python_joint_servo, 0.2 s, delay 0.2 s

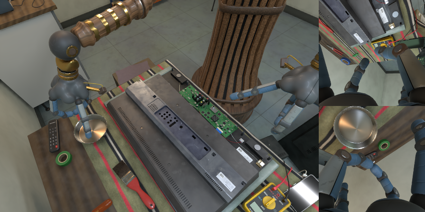R joints 35 49 -2 42 0 -69 4, 809 -750 185, 29 -23 -93, 73 -57 37, 0, tips 0 -10 162, 116 0 177, 0 8 162, -120 0 176. L joints 14 50 -62 81 36 -83 20, 816 -59 282, 34 -19 -92, -80 46 -39, 25, tips 0 22 179, 146 0 158, 0 -23 179, -146 0 158. Torso joints 518. Camera 1117 -329 775, -55 -14 -83, -16 99 -6
right.servo_j([0.618, 0.856, -0.038, 0.735, -0.002, -1.209, 0.075])
right.gripper.move(0.000)
right.move_thumb(0.000, -0.010, 0.162)
right.move_index(0.116, 0.000, 0.177)
right.move_middle(0.000, 0.008, 0.162)
right.move_ring(-0.120, 0.000, 0.176)
left.servo_j([0.245, 0.867, -1.083, 1.412, 0.629, -1.448, 0.342])
left.gripper.move(0.025)
left.move_thumb(0.000, 0.022, 0.179)
left.move_index(0.146, 0.000, 0.158)
left.move_middle(0.000, -0.023, 0.179)
left.move_ring(-0.146, 0.000, 0.158)
torso.move(0.518)

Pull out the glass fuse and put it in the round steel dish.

right.servo_j([0.623, 0.856, -0.053, 0.746, 0.007, -1.218, 0.081])
right.move_thumb(0.000, -0.004, 0.158)
right.move_middle(0.000, 0.001, 0.156)
left.servo_j([0.245, 0.872, -1.080, 1.417, 0.633, -1.456, 0.344])
left.move_thumb(0.000, 0.022, 0.178)
left.move_index(0.145, 0.000, 0.158)
left.move_ring(-0.145, 0.000, 0.158)
torso.move(0.497)
